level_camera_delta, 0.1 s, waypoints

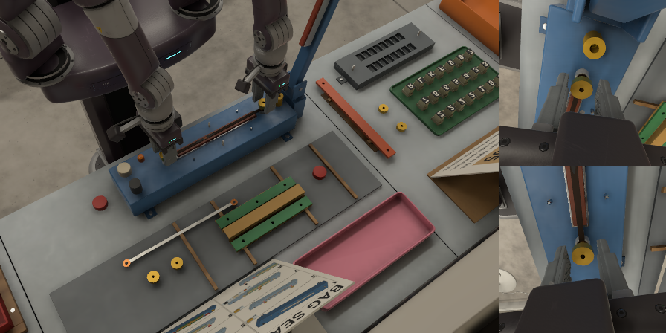R -148 879 554, 0 100 0, 64 0 -77, 34. L 75 879 707, -1 100 1, 63 1 -77, 34. Base. Camera 973, 4 86 51, 100 -5 0

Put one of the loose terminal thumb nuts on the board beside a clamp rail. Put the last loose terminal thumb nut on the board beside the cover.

R500501499500585500500 L500499500499585501500 B500500500
